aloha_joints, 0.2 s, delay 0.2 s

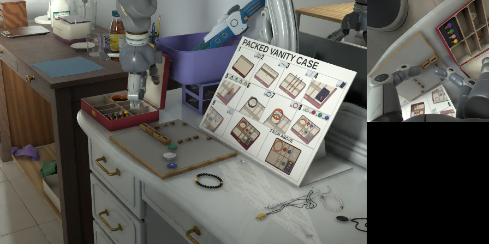R joints -4 34 22 107 -25 44 -38, 558 219 111, 4 8 -100, 51 86 9, 28, tips 0 -27 157, 30 124 157, 0 24 160, -30 125 157. Torso joints 743. Camera 101 -1038 613, 39 83 -39, 91 -42 2
[-0.076, 0.585, 0.380, 1.869, -0.433, 0.776, -0.666, 0.18, 0.000, -0.027, 0.157, 0.030, 0.124, 0.157, 0.000, 0.024, 0.160, -0.030, 0.125, 0.157, 0.743]

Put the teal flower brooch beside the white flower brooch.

[-0.086, 0.594, 0.187, 1.816, -0.355, 0.837, -0.283, 0.18, 0.000, -0.027, 0.157, 0.030, 0.124, 0.158, 0.000, 0.024, 0.160, -0.030, 0.125, 0.157, 0.743]
